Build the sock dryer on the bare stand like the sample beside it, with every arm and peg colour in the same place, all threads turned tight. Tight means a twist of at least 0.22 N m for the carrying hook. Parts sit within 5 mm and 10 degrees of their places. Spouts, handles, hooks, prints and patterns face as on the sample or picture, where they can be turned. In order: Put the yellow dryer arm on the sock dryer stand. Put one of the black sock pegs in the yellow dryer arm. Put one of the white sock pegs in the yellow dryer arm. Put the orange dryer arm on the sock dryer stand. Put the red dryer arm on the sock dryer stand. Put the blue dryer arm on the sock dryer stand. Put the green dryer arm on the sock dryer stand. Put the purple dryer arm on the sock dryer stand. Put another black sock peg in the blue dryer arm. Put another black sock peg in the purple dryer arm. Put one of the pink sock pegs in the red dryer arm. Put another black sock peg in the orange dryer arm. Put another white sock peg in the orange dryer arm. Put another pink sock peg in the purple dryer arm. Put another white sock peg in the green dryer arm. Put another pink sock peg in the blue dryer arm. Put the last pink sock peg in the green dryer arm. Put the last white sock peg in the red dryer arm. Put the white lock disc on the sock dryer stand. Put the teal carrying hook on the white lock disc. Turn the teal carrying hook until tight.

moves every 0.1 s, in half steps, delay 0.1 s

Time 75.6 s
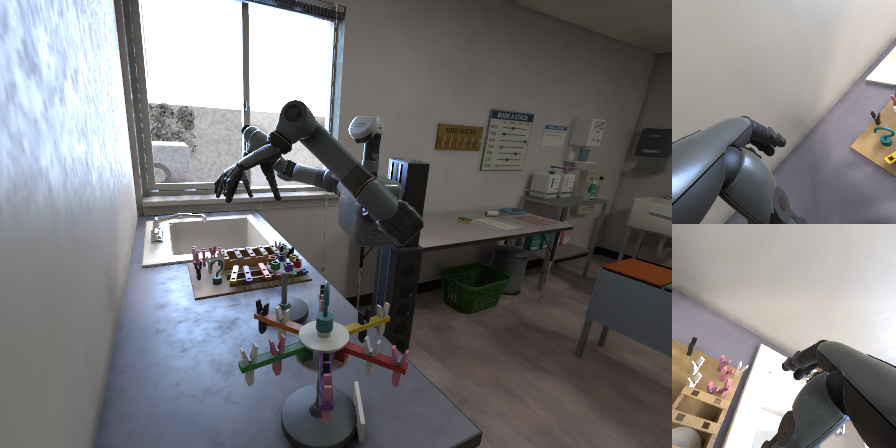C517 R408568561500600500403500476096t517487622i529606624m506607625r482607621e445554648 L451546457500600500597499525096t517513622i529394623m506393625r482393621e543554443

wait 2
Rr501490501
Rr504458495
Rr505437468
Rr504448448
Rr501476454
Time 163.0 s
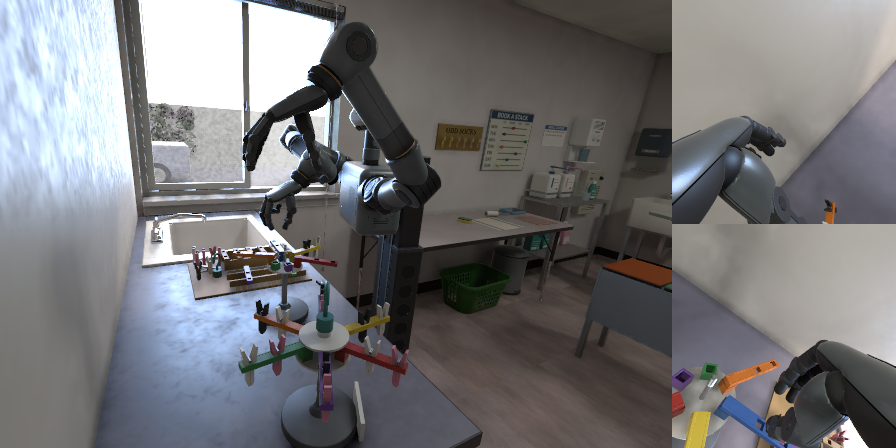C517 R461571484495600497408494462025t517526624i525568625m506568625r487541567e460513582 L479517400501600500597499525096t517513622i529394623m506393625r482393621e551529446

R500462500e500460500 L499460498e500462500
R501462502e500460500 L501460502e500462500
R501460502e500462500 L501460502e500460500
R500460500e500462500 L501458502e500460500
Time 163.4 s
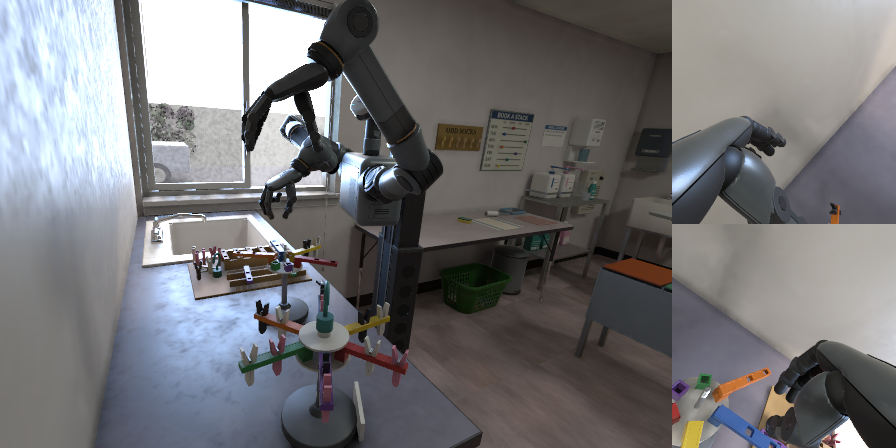C517 R461562484495600497408494462025t517526624i525568625m506568625r487541567e460504582 L479509399501600500597499525096t517513622i529394623m506393625r482393621e551521446

R500460500e500460500 L500460500e500462500
R500462500e500460500 L500462500e500460500
R500460500e500460500 L500460500e500460500
R501462502e500462500 L500462500e500462500
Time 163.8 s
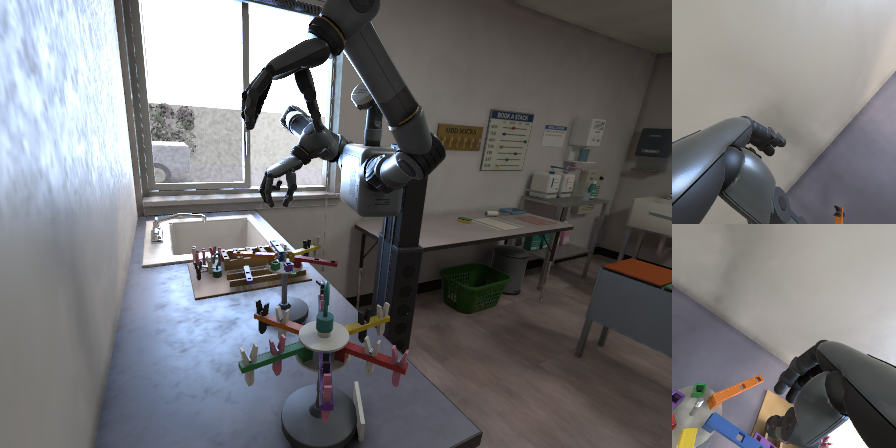C517 R461553484495600497408494462025t517526624i525568625m506568625r487541567e460495582 L479500400501600500597499525096t517513622i529394623m506393625r482393621e551512446

R501464502e500464500 L501464502e500464500
R500466500e499466498 L501466502e499470498
R500474500e499466498 L500474500e496484493
hold
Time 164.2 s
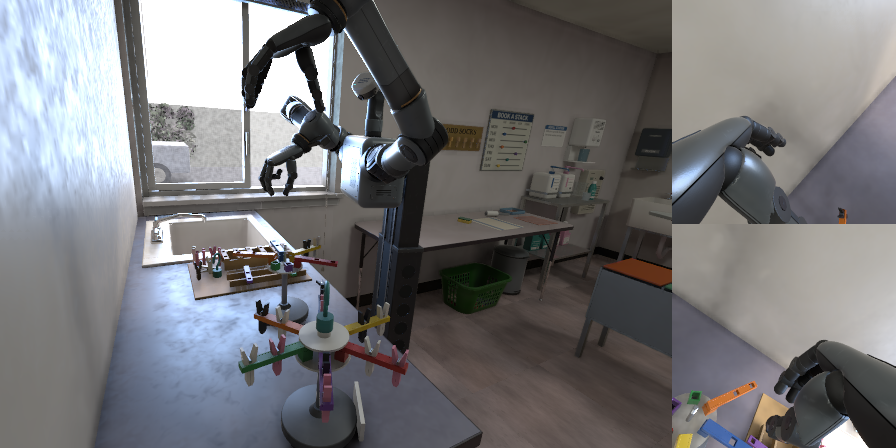C517 R461545484495600497408494462025t517526624i525568625m506568625r487541567e460487582 L479492400501600500597499525096t517513622i529394623m506393625r482393621e551504446

hold
L498500501
R498496501
hold
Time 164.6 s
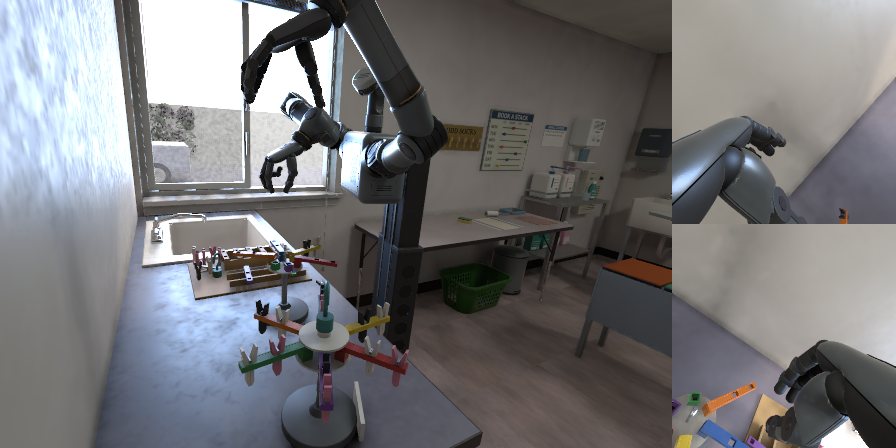C517 R461544484495600497408494462025t517526624i525568625m506568625r487541567e460484582 L479491399501600500597499525096t517513622i529394623m506393625r482393621e551503446

hold
B500500505
B500500516
B500500532
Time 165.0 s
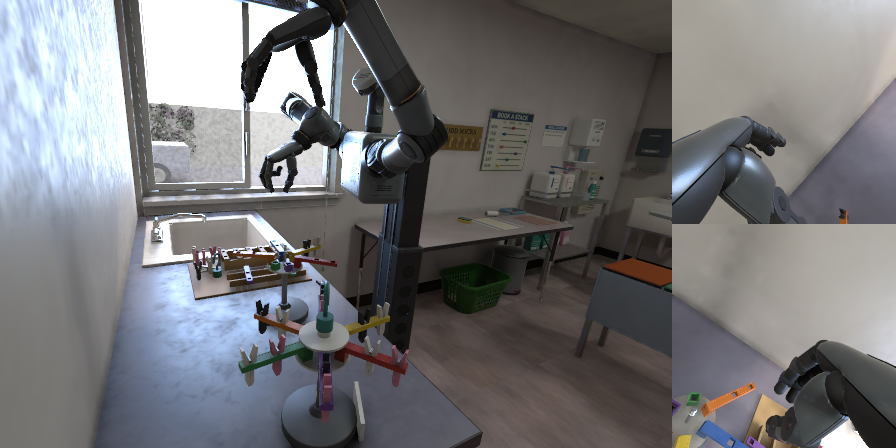C517 R461544484495600497408494462025t517526624i525568625m506568625r487541567e460484582 L479490399501600500597499525096t517513622i529394623m506393625r482393621e551503446

L506498499 B500500547
R507498496 L510498497 B500500559
L510500497 B500500566
L506500499 B500500570
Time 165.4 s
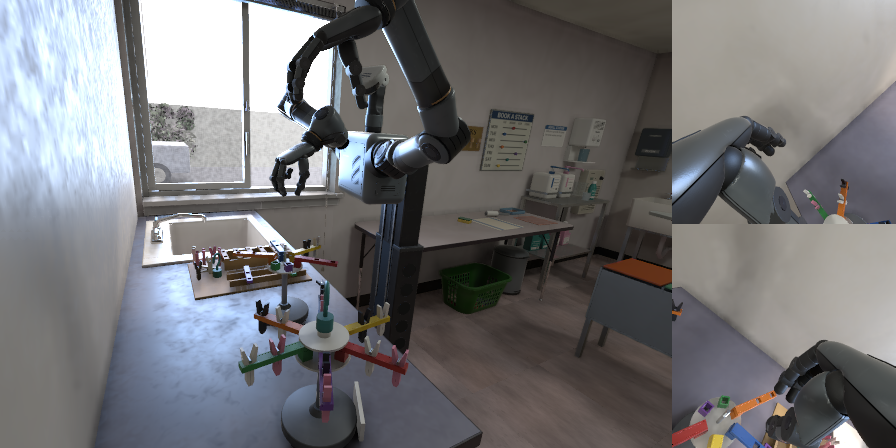C517 R473544473495600496413494450025t517526624i525568625m506568625r487541567e460484570 L502490392501600500593499538096t517513622i529394623m506393625r482393621e567503447

R501500502 B500500571
B500500569
B500500564
B500500556
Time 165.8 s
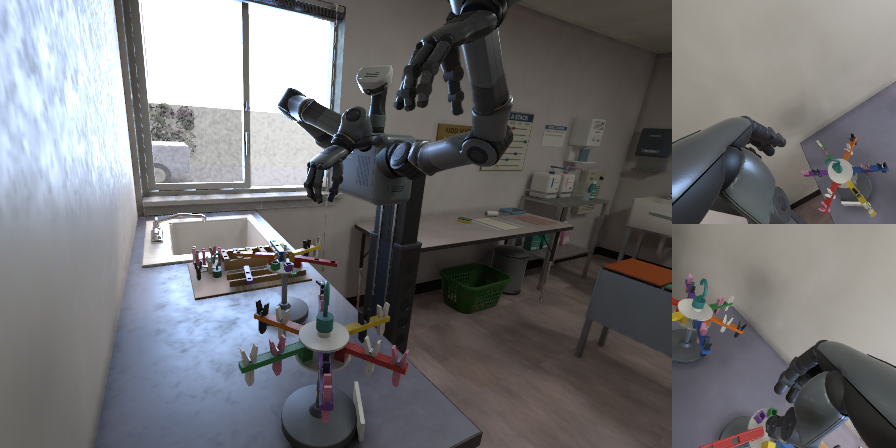C517 R498544460496600496426494433025t517526624i525568625m506568625r487541567e463484551 L543490386500600500582499557096t517513622i529394623m506393625r482393621e594504454

B500500546
B500500532
L494500501 B500500517
R492498502 L489500501
